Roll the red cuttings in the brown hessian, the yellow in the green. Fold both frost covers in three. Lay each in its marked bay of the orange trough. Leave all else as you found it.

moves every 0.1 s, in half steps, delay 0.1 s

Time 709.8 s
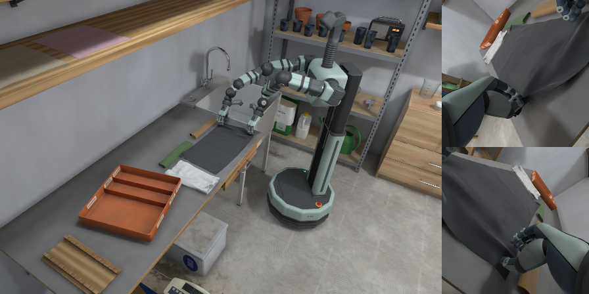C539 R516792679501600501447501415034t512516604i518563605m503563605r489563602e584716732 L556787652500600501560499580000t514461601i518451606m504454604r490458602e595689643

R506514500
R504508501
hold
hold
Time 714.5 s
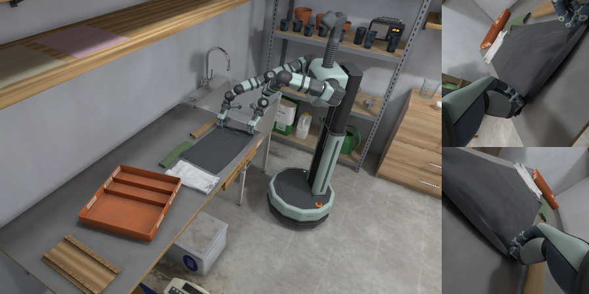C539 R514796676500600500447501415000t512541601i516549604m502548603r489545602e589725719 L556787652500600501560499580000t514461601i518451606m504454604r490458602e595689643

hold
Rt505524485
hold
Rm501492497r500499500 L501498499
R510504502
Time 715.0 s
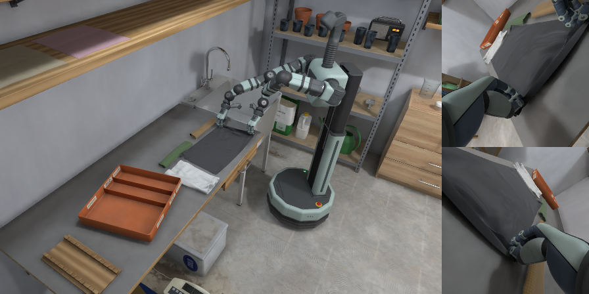C539 R513796676500600500447500415000t512541601i517548605m502548604r489545602e589725719 L556787652500600501560499580000t514461601i518451606m504454604r490458602e595689643

R510498502t505525484e490484521 L501498499
R510492502e488478528 L501496499
R510484502i499479490e488476525 L503494500
R510472502m502491496e491476520 L504490499
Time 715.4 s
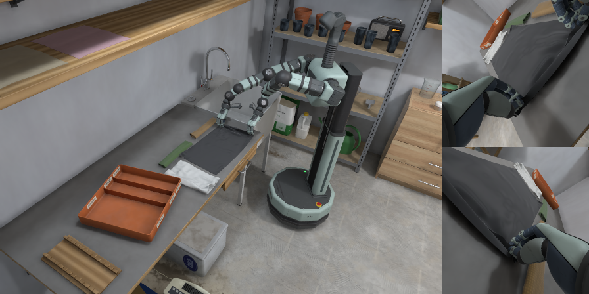C539 R514795676501600501447501415000t512541601i518549605m502548604r489544602e586720724 L556787652500600501560499580000t514461601i518451606m504454604r490458602e595689643

R508464503499500501500 L504486499
R507462502497500503500r500499500 L500478497
R507462502496500504500 L499472496
R506462500494500503500 L497470494
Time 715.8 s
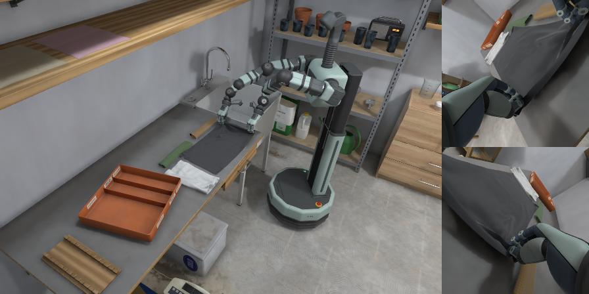C539 R515789676499600500447499415000t513541601i518549605m503548604r489544602e585715729 L556783652500600501560499580000t514461601i518451606m504454604r490458602e595687642

R504464501494500503500 L497472494
R504470501496500504500 L500476494
R504476501497500503500 L501482496
L501490499
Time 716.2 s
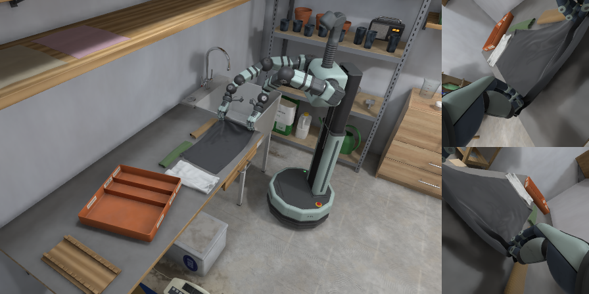C539 R515782676497600496447495415000t513541601i518549605m503548604r489543602e583709736 L555778651500600501560499580000t514461601i518451606m504454604r490458602e597682640

hold
hold
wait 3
B501501500
B506508500
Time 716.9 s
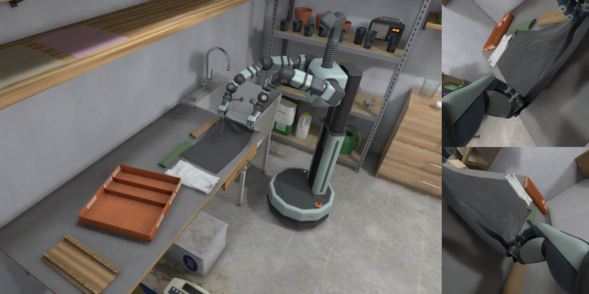C539 R515781676497600496447495415000t513541601i518549605m503548604r489543602e583708736 L555777651500600501560499580000t514461601i518451606m504454604r490458602e597681640

B515519500
B524531500
B530540500
B534544500
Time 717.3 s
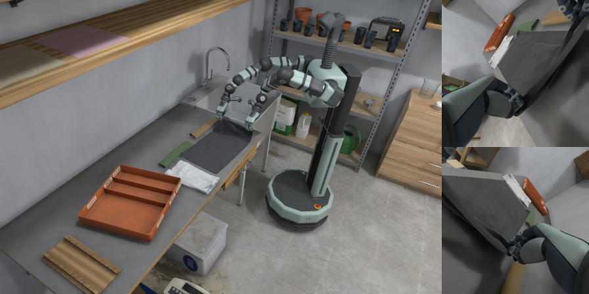C539 R510781670496600495447494415000t513541601i518549605m503548604r489543602e578709728 L551776644500600500560500580000t514461601i518451606m504454604r490458602e592681632

R503498497 B533543500
B529538500
L508494509 B522529500
B513517500
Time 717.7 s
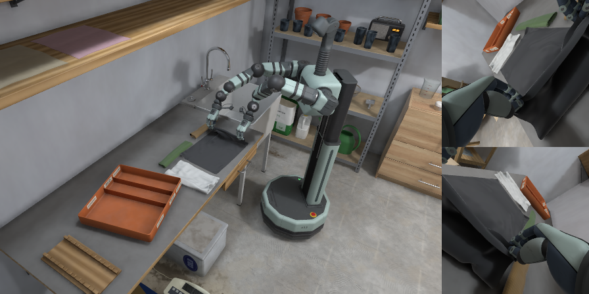C539 R496782648497600496447495415000t513541601i518549605m503548604r489543602e566708709 L537778622501600501560498580000t514461601i518451606m504454604r490458602e579681612

hold
hold
hold
hold
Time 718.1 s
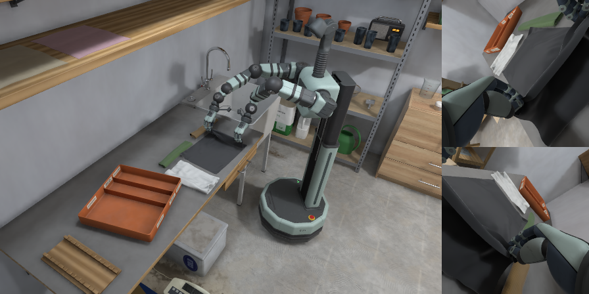C539 R494781645497600496447494415000t513541601i518549605m503548604r489543602e563708705 L535777619500600501560499580000t514461601i518451606m504454604r490458602e577681608

hold
hold
hold
hold
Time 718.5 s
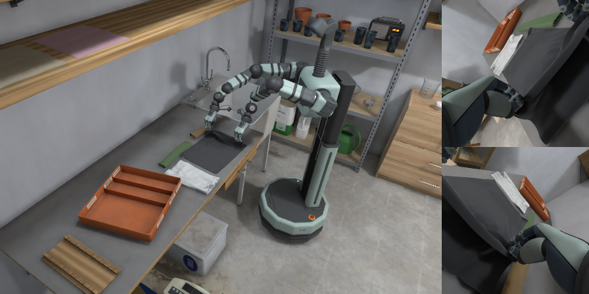C539 R494781645497600496447495415000t513541601i518549605m503548604r489543602e563708705 L534777619501600501560499580000t514461601i518451606m504454604r490458602e576681608

hold
hold
hold
hold
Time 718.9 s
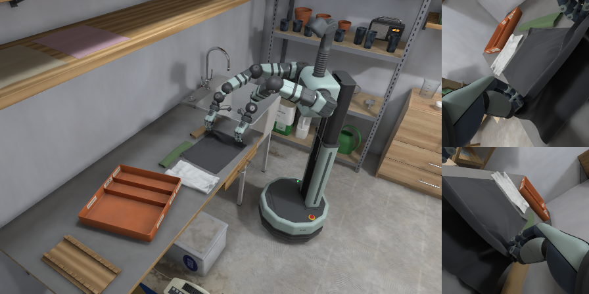C539 R494781645497600496447495415000t513541601i518549605m503548604r489543602e563708705 L535777619500600501560499580000t514461601i518451606m504454604r490458602e576681608

hold
hold
hold
R506498503 L504498501 B501501500
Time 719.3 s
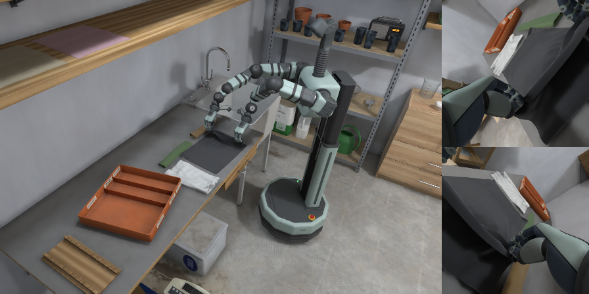C539 R494781645497600496447495415000t513541601i518549605m503548604r489543602e563708705 L535777619500600501560499580000t514461601i518451606m504454604r490458602e576681608

R507498507 L506498506 B502502501
R508498511 L507500510 B503504501
R510498516 L508500514 B504506501
R512498519 L511498517 B505508501
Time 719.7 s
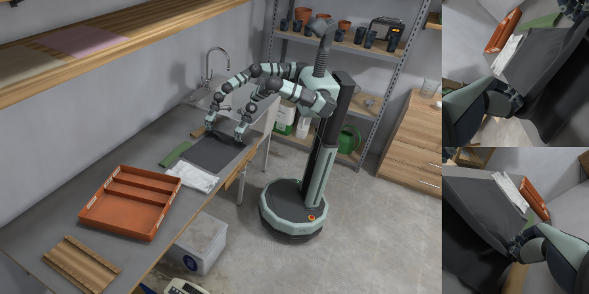C539 R494781645497600496447495415000t513541601i518549605m503548604r489543602e562708706 L535777619500600501560499580000t514461601i518451606m504454604r490458602e576681608

R514498523500502500500 L514498520500502500500 B506510502
R517498526 L515500524 B507511503
R517498529 L515500527 B508512503
R518498530 L517498529 B509512502
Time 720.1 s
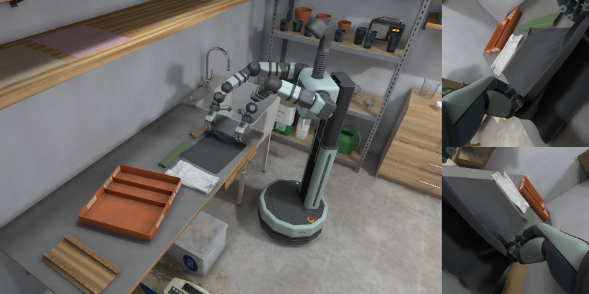C539 R495781645497600496447495415000t513541601i518549605m503548604r489543602e560706708 L535777619500600501560499580000t514461601i518451606m504454604r490458602e574682607

R518500533 L517498529 B509512502
R518500533500502500500 L515498530500502500500 B509513503
R518498533 L516500531 B508513503
R518496527 L518498527 B508512502
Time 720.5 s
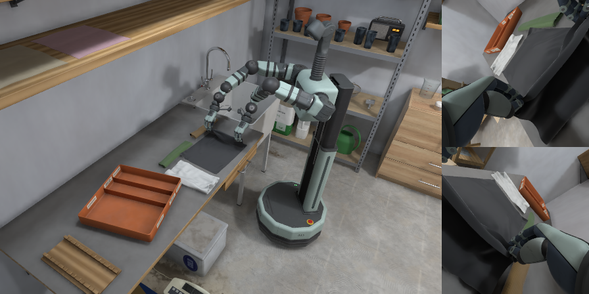C539 R494781645497600496447494415000t513541601i518549605m503548604r489543602e557704710 L535777619501600501560499580000t514461601i518451606m504454604r490458602e572682605

R517498526 L517498523 B508511502
R515498524 L514498523 B507510502
R512500521 L511500520500502500500 B506508502
R511498517 L510500516 B505507501
